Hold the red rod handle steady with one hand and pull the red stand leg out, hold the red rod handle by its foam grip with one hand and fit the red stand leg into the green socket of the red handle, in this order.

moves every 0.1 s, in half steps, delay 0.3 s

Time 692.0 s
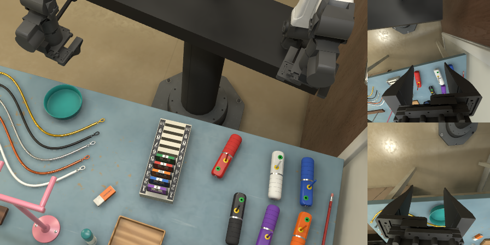C564 R418780445499600500590501457075 L584743403500600500590499456075

hold
R507484496497496500500 L493504498497500503500
R520458492490490498493 L483512494491500505500
R541440483483484500500 L473522492486500508500
R567438469476480501496 L463526491483500511500
R590448461475478499500 L461530488480500511500
R603458463476478498496 L459532483480502511497
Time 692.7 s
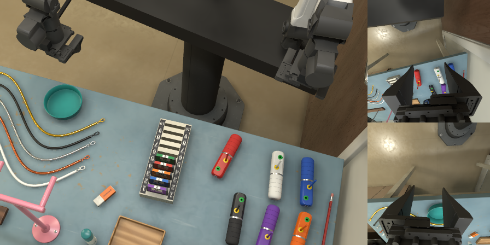C564 R422775444500600496592498462068 L581745401498600495590500456075

R604468462477478499500 L459532483480502511500
R604474462477478499496 L459532483480502511500
R604480459477478499500 L461532485481500512500
R606482455476478501496 L461534485480500514500
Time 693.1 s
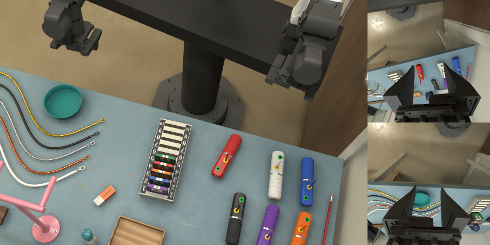C564 R441767436502598480597493478060 L574751398491598482589500455072

R606490452476478501500 L462534483480500511500
R603498452477478499496 L465534484479500509497
R603502452477478499500 L467536482479500509500
R602506450479478501496 L468536484480500511500
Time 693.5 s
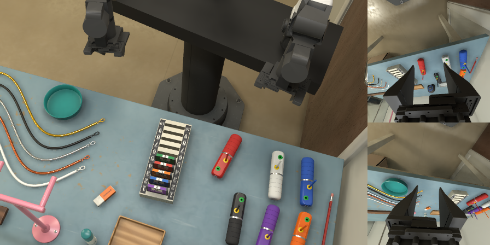C564 R461764427506594466599491494052 L567758395484594469589500455072

R597510452479478501500 L467534482480502511500
R599508447479476501496 L464534479480502511500
R600506446479476501500 L467538479481500509500
R602508442476476501496 L470542477481500509497
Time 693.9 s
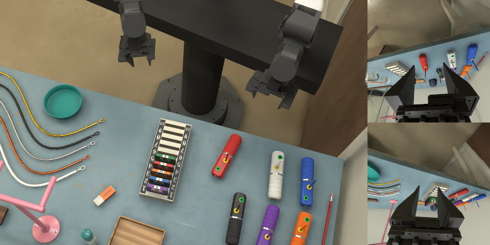C564 R481764418513587453599491512044 L560765391477587457589500454069

R605514442476476501500 L472546477483500508497
R606518441476476501495 L475548477483500508500
R604522435477476499500 L475546477481500509500
R595528432477476499500 L477546478481502509500
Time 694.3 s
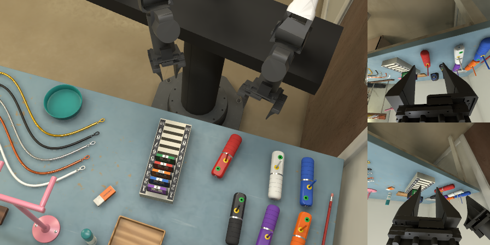C564 R501766408522580443596494528036 L554772386471579446589500453066

R577530441480478499500 L482538481486502508500
R551530457486484500500 L488528487489500505500
R530522474492490500500 L492516494
R516514485
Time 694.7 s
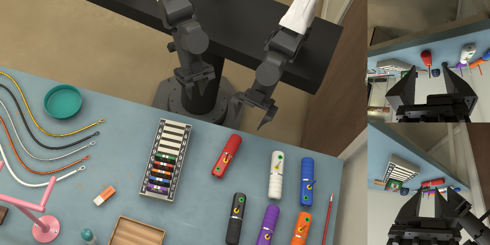C564 R518770396531571436590499543031 L549780381466570437588500453066

R509506492
hold
hold
L499510499
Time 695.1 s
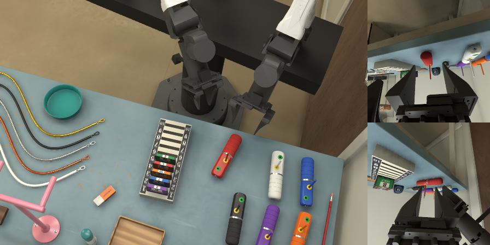C564 R521773393533569435589500546031 L548781380465567435588500453066

L485516484
L471522467500498500500
L467526457
L470530454
L480524467
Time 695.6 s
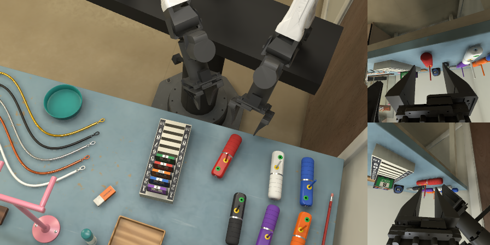C564 R521773393533569435589500546031 L547784379466568436588500453066

L486516480
hold
L495500491
hold
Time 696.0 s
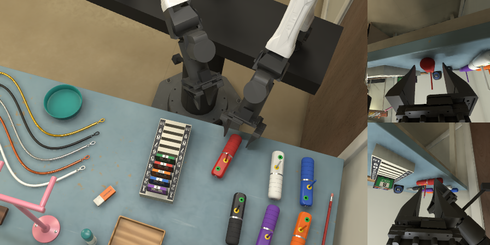C564 R521773393533569435589500546031 L543789372466568435588500453066

L496498493499498501460
L496498493499498501460
L494498494499500501460
L494498494497500500465
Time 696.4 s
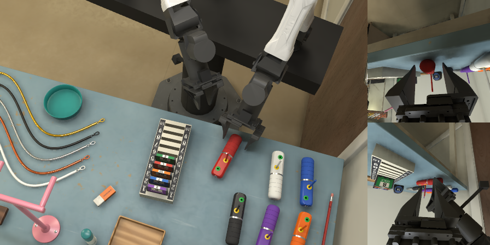C564 R521773393533569435589500546031 L543790372466568435588500453065

hold
L496498493
L494494494499506501500
L494490497499518501500
